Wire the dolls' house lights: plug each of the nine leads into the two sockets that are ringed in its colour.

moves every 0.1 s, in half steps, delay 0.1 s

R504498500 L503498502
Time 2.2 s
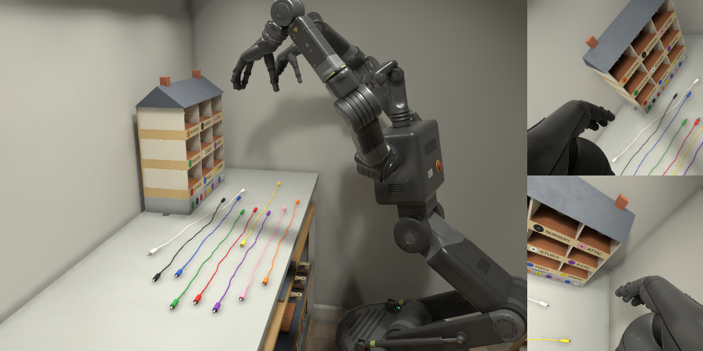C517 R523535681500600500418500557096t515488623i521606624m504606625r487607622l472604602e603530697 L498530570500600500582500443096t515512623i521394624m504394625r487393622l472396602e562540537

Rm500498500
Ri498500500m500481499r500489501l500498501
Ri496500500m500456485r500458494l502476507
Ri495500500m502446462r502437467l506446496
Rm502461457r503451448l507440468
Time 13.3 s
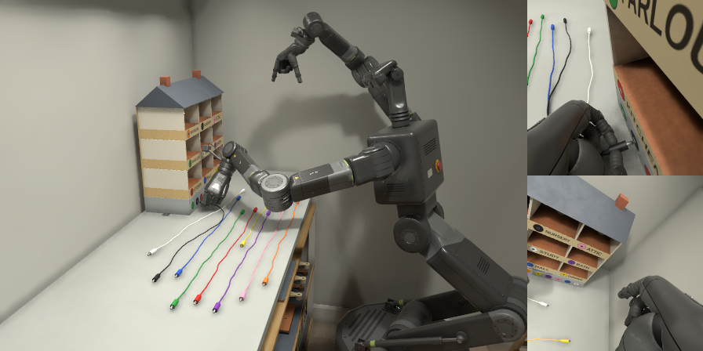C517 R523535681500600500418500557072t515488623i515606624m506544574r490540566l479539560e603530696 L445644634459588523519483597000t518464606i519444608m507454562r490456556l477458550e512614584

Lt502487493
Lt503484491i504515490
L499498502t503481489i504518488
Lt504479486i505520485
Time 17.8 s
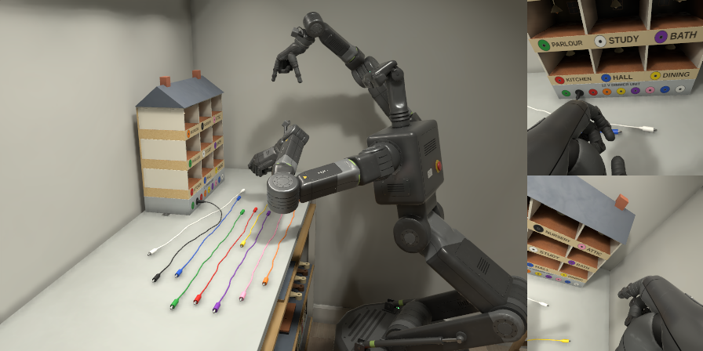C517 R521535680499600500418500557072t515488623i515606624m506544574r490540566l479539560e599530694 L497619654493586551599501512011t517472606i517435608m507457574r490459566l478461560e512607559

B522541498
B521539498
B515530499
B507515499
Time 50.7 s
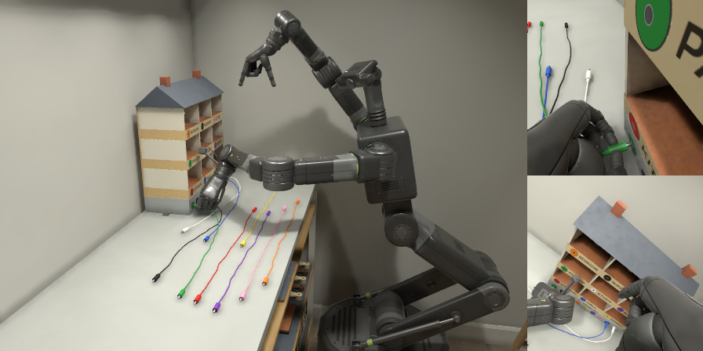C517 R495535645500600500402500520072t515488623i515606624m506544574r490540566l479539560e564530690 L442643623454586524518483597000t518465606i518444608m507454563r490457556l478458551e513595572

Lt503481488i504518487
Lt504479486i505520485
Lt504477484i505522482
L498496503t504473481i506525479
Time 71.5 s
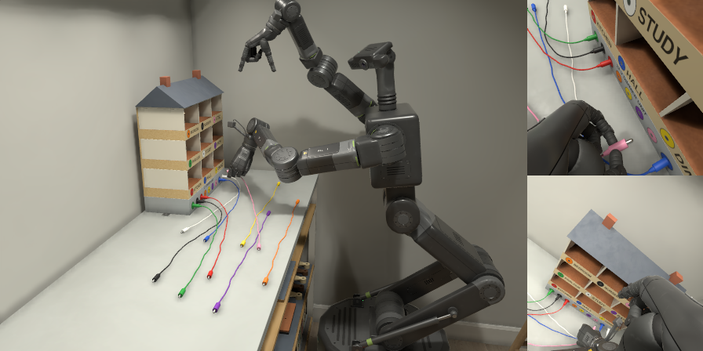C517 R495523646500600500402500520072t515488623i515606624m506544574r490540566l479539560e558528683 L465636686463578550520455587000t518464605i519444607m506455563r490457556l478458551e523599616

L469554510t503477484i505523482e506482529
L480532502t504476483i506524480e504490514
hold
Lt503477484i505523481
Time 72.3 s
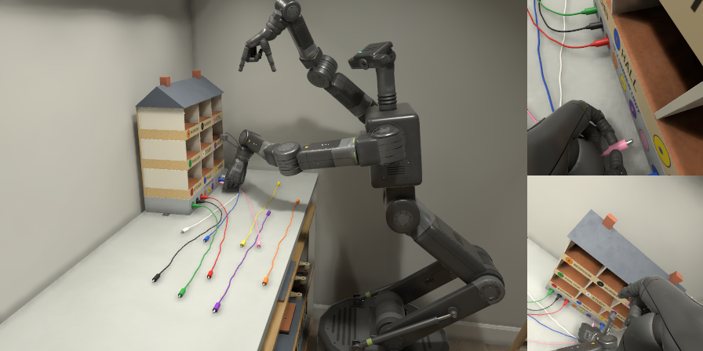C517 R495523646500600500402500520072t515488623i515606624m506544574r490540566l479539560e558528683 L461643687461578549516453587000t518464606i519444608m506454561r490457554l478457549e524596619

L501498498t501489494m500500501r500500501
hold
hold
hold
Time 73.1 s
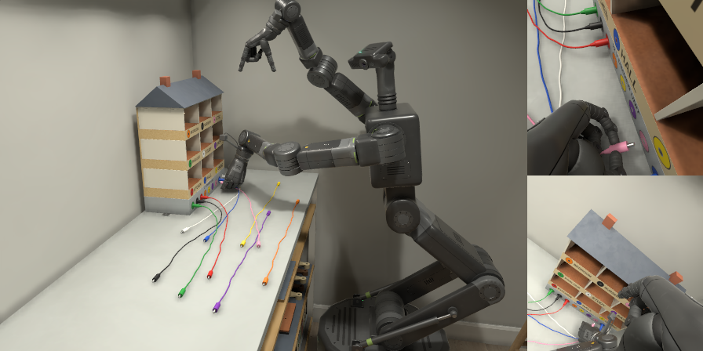C517 R495523646500600500402500520072t515488623i515606624m506544574r490540566l479539560e558528683 L460644687463579549514452587000t517465606i522445607m506454562r490457555l478458550e525595623

hold
Lt503488494l501500501
L502496497
hold
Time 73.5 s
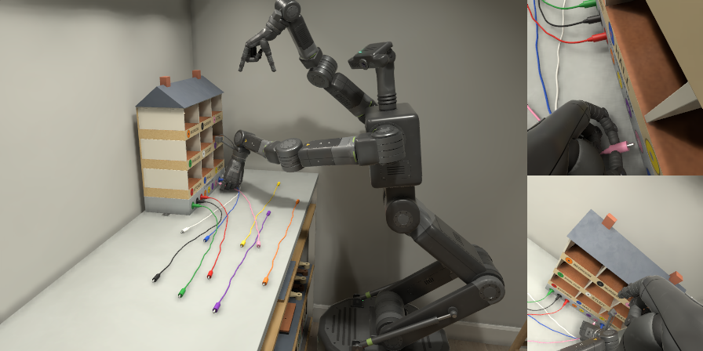C517 R495523646500600500402500520072t515488623i515606624m506544574r490540566l479539560e558528683 L459645688464580549511452587000t517465606i522445607m506454562r490457555l478458550e526595625

hold
L502500501e499492502
L501502503e500488504
L498500503e502486508
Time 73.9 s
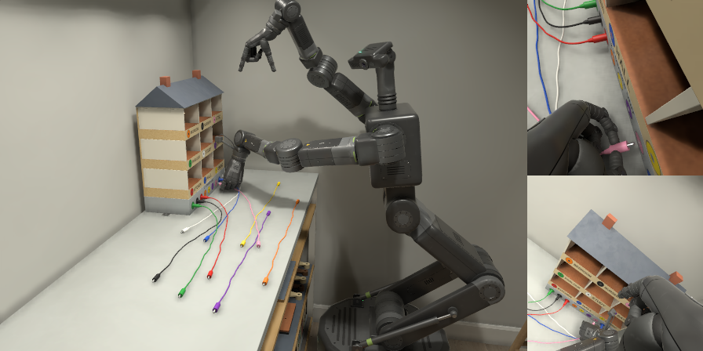C517 R495523646500600500402500520072t515488623i515606624m506544574r490540566l479539560e558528683 L459645688464580549511452587000t517465606i522445607m506454562r490457556l478458551e525594625

L496498502
L492498502
L490498501
L493498500t504488494
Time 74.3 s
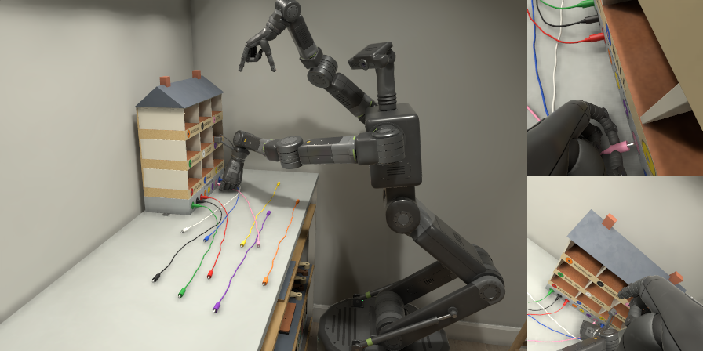C517 R495523646500600500402500520072t515488623i515606624m506544574r490540566l479539560e558528683 L457646689464580549510452587000t517465606i522445607m506454562r490457556l478458551e527592627

Lt504487493i500513492
L498498499t505484491i501515490m500501501
Lt505481489i502517488
Lt505479487i504519486
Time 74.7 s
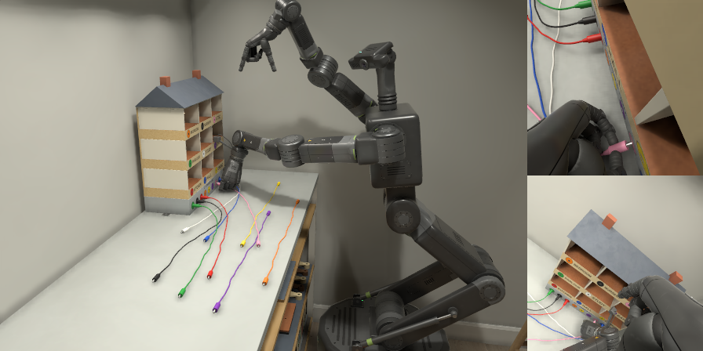C517 R496523646500600500402500520072t515488623i515606624m506544574r490540566l479539560e558528683 L457645689464580549511452587000t517465605i519445607m506455563r490457556l478458551e527592628

Lt505476485i505521484
L500494496502498501500t506474483i506523482
L501484494501494505500
L500482493502492508500
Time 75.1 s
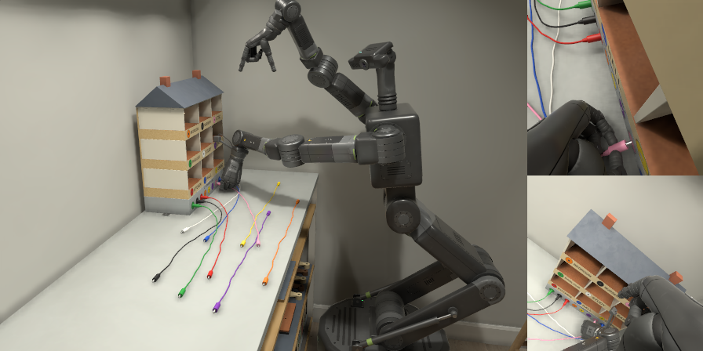C517 R495523646500600500402500520072t515488623i515606624m506544574r490540566l479539560e558528683 L457645689464579549511451587000t518464606i519445607m506455563r490457556l478458551e526592627

L496484495502492508500t505474482
L490488497500492507500
L488490497500492504500
L485490498i506523479
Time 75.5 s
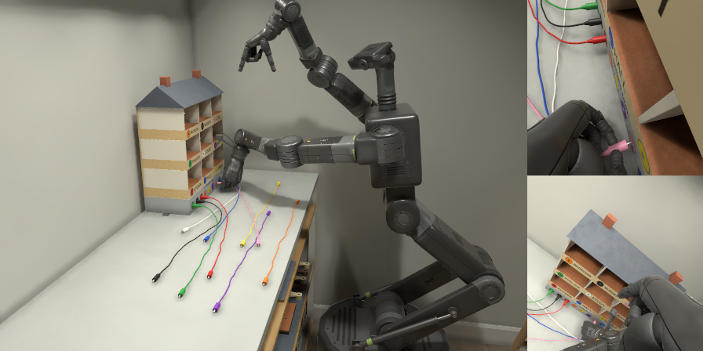C517 R496523646500600500402500520072t515488623i515606624m506544574r490540566l479539560e558528683 L457643689458578547508451587000t518464606i519444608m506455563r490457556l478458551e527592628

L480490498502496501500
L478490499500496500500
L476490498t505476482i506524480
hold
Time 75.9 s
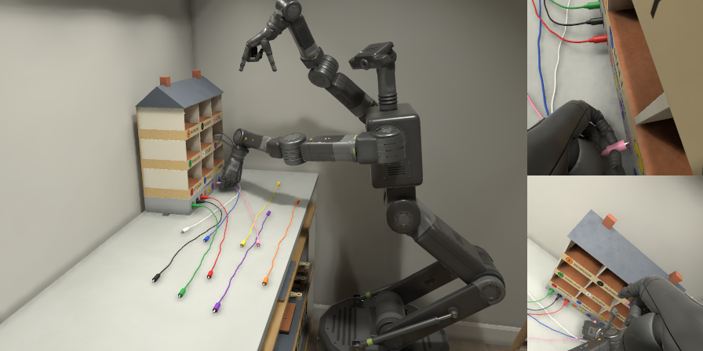C517 R496523646500600500402500520072t515488623i515606624m506544574r490540566l479539560e558528683 L456643690458578546505451587000t516463605i518443608m506455563r490457556l478458551e530590634

L481490493
hold
hold
hold
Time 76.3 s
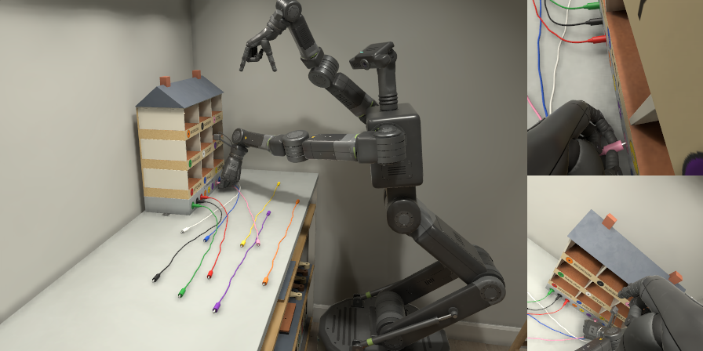C517 R496523646500600500402500520072t515488623i515606624m506544574r490540566l479539560e558528683 L455643690458578546505451587000t513462604i518442608m506455563r490457556l478458551e531589635

L486488492
L490488490
L487488490
L484490491
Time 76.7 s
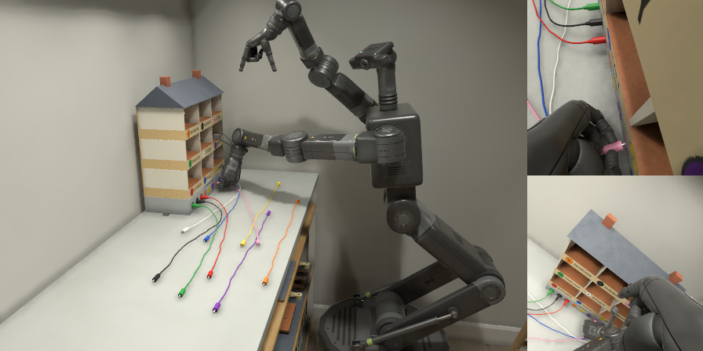C517 R495523646500600500402500520072t515488623i515606624m506544574r490540566l479539560e558528683 L454643689458578546505451587000t513462605i518443608m506455563r490457556l478458551e529590633

L482490494
L486490496
L487490495501500503500
hold
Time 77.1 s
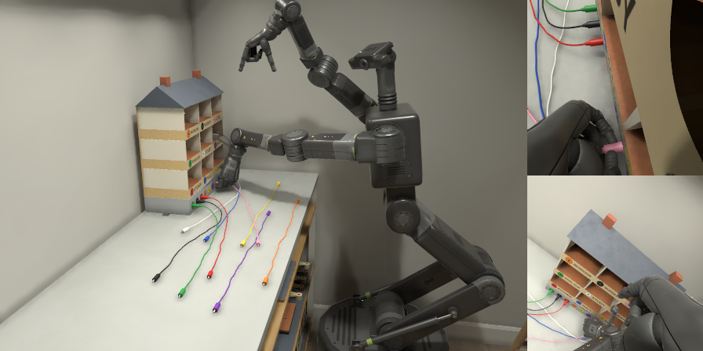C517 R496523646500600500402500520072t515488623i515606624m506544574r490540566l479539560e558528683 L453643689458578546505451587000t512462604i518443608m506455563r490457556l478458551e532589637

Lt509476483i507527479
hold
hold
L497494498t509478485i506525481r500501501l500500501
L503496499500500500500t507489495i503513491m500501505r500502504l500500503
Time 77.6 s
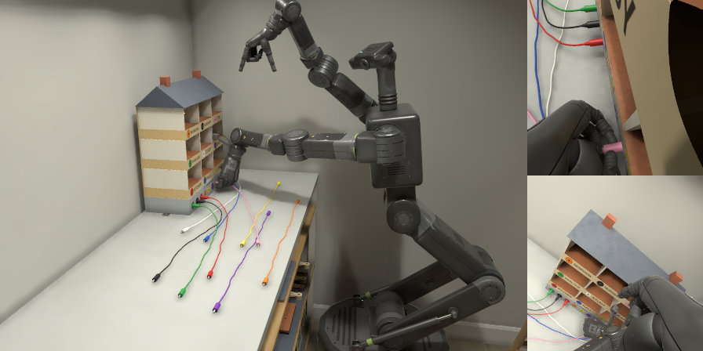C517 R496523646500600500402500520072t515488623i515606624m506544574r490540566l479539560e558528683 L453643689458578546505451587000t512462604i518442608m506455563r490457556l478458551e531589635

L505498499t506503501i500498498m500499507r500502507l501502506
L504494498t505509502i499492500m500501510r500502508l501502507
L510480490t505510502i499492500
L524462479497504501500t502508501r500501503l500501503
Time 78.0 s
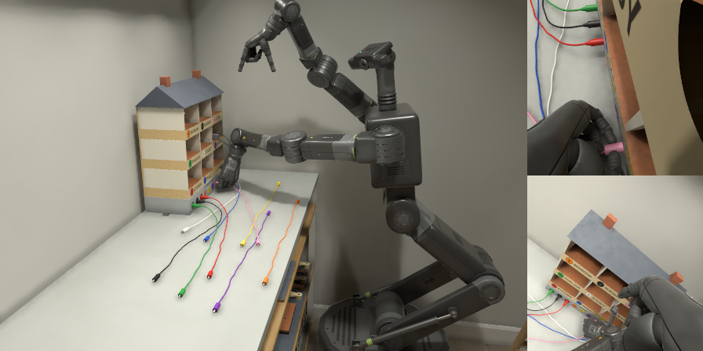C517 R495523646501600500402501520072t515488623i515606624m506544574r490540566l479539560e558528683 L454642689458578546505451587008t517470606i518436608m506457573r490460564l479460558e528590631

L538452466493514505500t500502500r500500502e453498409
L546452460486526508500i500501500e458492404
L554454455480538511500i500501500
L557458452476546514500
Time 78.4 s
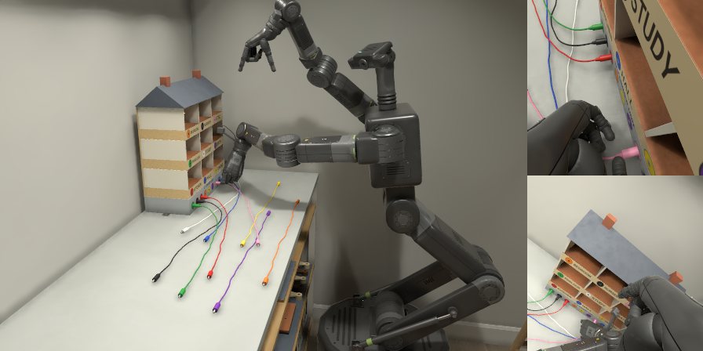C517 R495523646500600500402500520072t515488623i515606624m506544574r490540566l479539560e558528683 L462633682461580546521459589011t518472607i517435608m506457574r490460566l478461560e520589612

L558462443477552517500
L558468432479554516500
L555478416485556514500e490484365
L551488407489558512500e502486353
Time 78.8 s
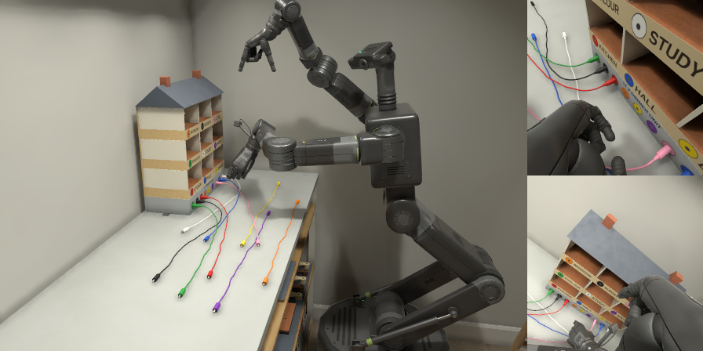C517 R495523646500600500402500520072t515488623i515606624m506544574r490540566l479539560e558528683 L472627671467582547552474582011t517472606i517435608m506457574r490460566l478461560e516586589

L549494399491558511500e518490337
L548496393493560512500e536496334
L547498391496560511500e557496330
L548500393497560510500e574496335
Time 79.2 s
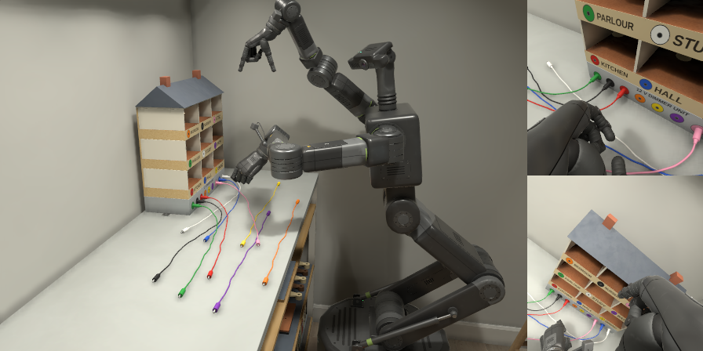C517 R495523645500600500402500520072t515488623i515606624m506544574r490540566l479539560e558528683 L483626648482582554584485551011t517472606i517435608m506457574r490460566l478461560e523585557

L548498393497558510500e593494343
L547498395496558511500e609492355
L545498394496558511500e622490372
L545502394497560510500e630484386
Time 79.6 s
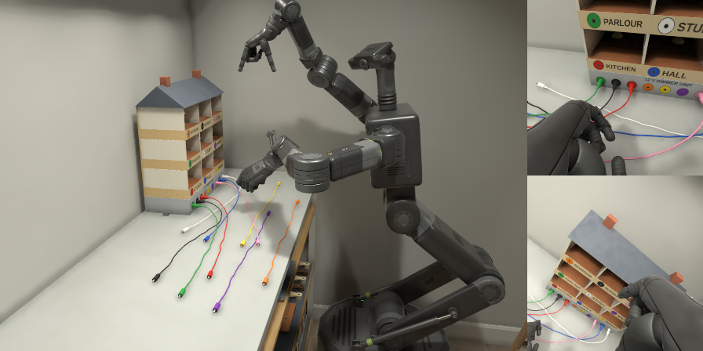C517 R495523645500600500402500520072t515488623i515606624m506544574r490540566l479539560e557528684 L492626629496583556598492519011t517472606i517435608m506457574r490460566l478461560e543583528

L544514400497558510500
L542530411498552511500
L533546438498540508500
L521558471499522506500
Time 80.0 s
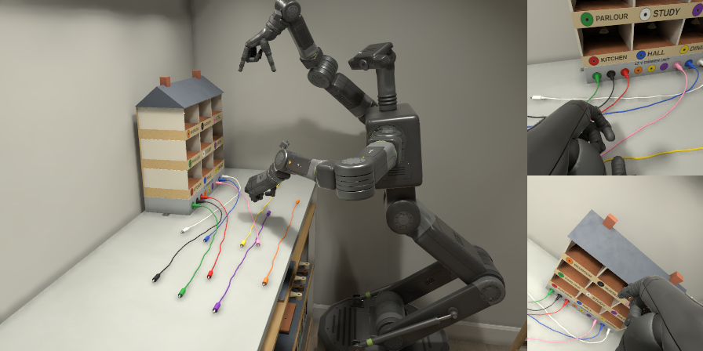C517 R495523645500600500402500520072t515488623i515606624m506544574r490540566l479539560e558528683 L502632608512584553598499480011t517472606i517435608m506457574r490460566l478461560e564582514

L510546494498510503500
hold
L501502503
hold
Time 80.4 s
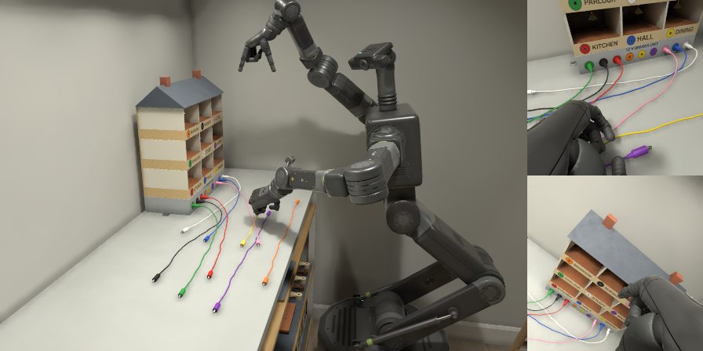C517 R495523646500600500402500520072t515488623i515606624m506544574r490540566l479539560e558528684 L503639608513585551597500475011t517472606i517435608m506457574r490460566l478461560e565583514

hold
L508510523500498500500
L512524544500494500500
L514532547500494500500
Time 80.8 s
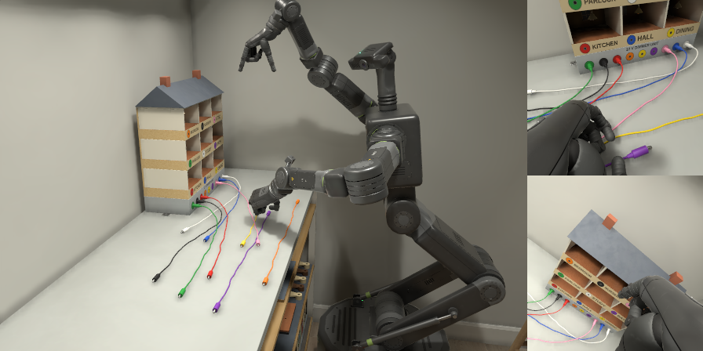C517 R495523645500600500402500520072t515488623i515606624m506544574r490540566l479539560e558528683 L503641611512585552597500477011t517472606i517435608m506457574r490460566l478461560e562584515

L511532534500494500500
L508530518
L505524507
L502514504
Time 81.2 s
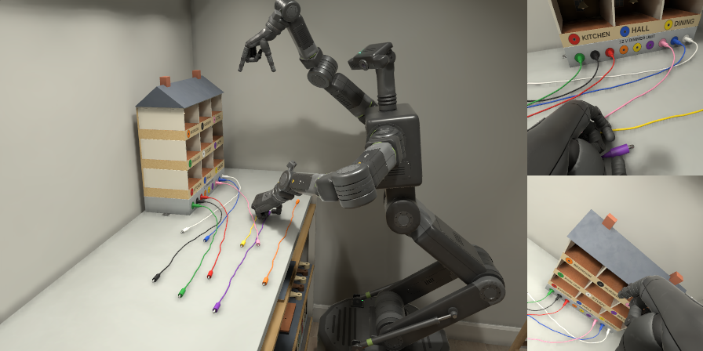C517 R495523646500600500402500520072t515488623i515606624m506544574r490540566l479539560e558528683 L505647616511585552598500479011t517472606i517435608m506457574r490460566l478461560e558587518

hold
hold
Lt500499500
hold
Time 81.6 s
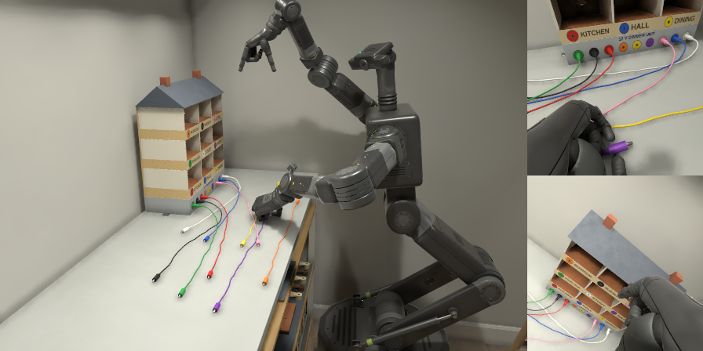C517 R495523645500600500402500520072t515488623i515606624m506544574r490540566l479539560e558528683 L505648616511585552598500479011t518471606i518435607m506457574r490460566l478461560e558588518

Lt500495500i501504500
hold
Li500504500
Lt499498500i500504500
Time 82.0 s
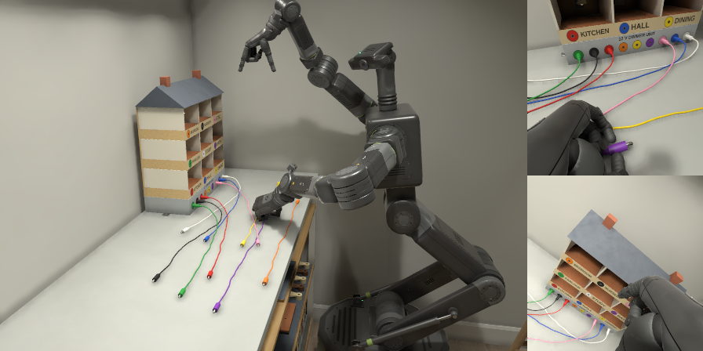C517 R495523646500600500402500520072t515488623i515606624m506544574r490540566l479539560e558528683 L505648616511585552598500479004t518467606i518439607m506457574r490460566l478461560e558588518

Li500504500
Lt499498500i500504500
Lt499497500i500504500
Lt500496498i501505498r500500499
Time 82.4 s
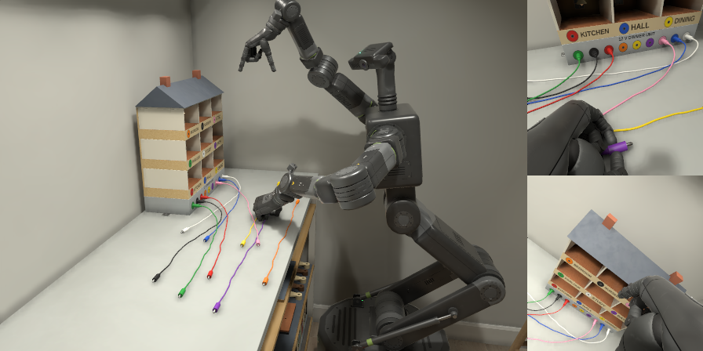C517 R495523646500600500402500520072t515488623i515606624m506544574r490540566l479539560e558528683 L504648616511585552598500479001t518465606i518442608m506457574r490460566l478461560e558588518

Lt502485491i503515491m500500497r500500497l501499498
Lt503476483i505522483
L504490500t504474481i506524481m500500497r500500497l501500497
L504472500m500500497r500500497l500500498
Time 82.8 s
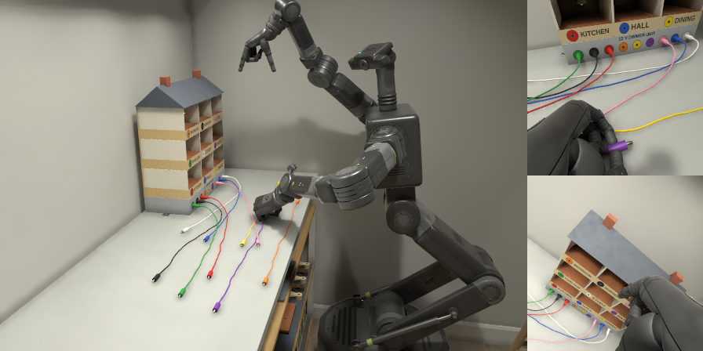C517 R495523645500600500402500520072t515488623i515606624m506544574r490540566l479539560e558528683 L505647616511585552598500479000t518463605i519443607m507457571r490460563l479461557e558587518

L501446503t503476484i505523483m500500497r500500497l500500498
L496422507500498500500t503480487i505520486m500500497r500500497l500500498
L485412526499486497500t502484490i504517489m500500497r500500497l501499498e477476512
L467410553499468495500t501488493i503513492m500500497l500499498e436480539
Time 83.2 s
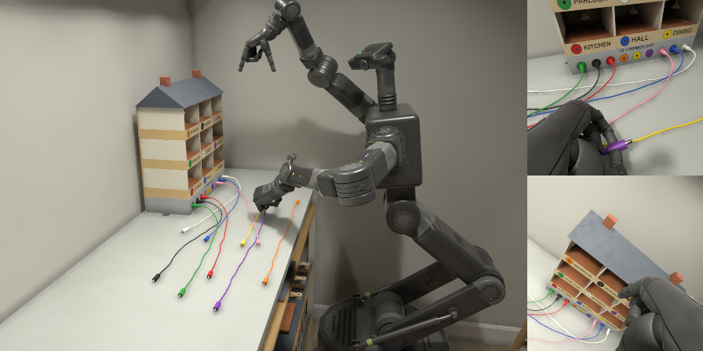C517 R496523645500600500402500520072t515488623i515606624m506544574r490540566l479539560e558528683 L502632619509585552599499486000t518463606i518443608m507457567r490460559l479460554e557584518

L452420579498452492500t501487493i503514492m500500497r500499497l500499498e397484570
L442434589499444490500t502484490i504516489m500500497l500500498
L437446593501440491500t502481488i504518488m500499498l500499498
L436458595501438491500t503479485i505521485r499499499
